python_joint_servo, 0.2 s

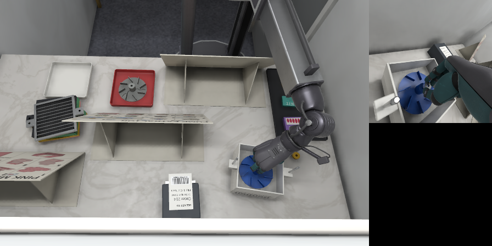R joints -8 86 268 -36 -76 77, 853 10 114, 0 0 -100, 45 -89 0, 11, tips 15 34 122, 23 60 122, 6 60 123, -8 28 64, -17 31 57. Torso joints 704. Base. Camera 1032 -267 902, -40 4 -92, 3 100 3
arm.servo_j([-0.137, 1.505, 0.268, -0.631, -1.321, 1.345])
arm.gripper.move(0.011)
arm.move_thumb(0.015, 0.034, 0.122)
arm.move_index(0.023, 0.060, 0.122)
arm.move_middle(0.006, 0.060, 0.123)
arm.move_ring(-0.008, 0.028, 0.064)
arm.move_little(-0.017, 0.031, 0.057)
torso.move(0.704)
base.move(0.000, 0.000, 0.000)

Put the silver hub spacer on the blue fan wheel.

arm.servo_j([-0.137, 1.499, 0.268, -0.631, -1.316, 1.349])
arm.gripper.move(0.000)
arm.move_thumb(0.016, 0.046, 0.118)
arm.move_index(0.023, 0.055, 0.122)
arm.move_middle(0.006, 0.054, 0.121)
arm.move_little(-0.016, 0.031, 0.058)
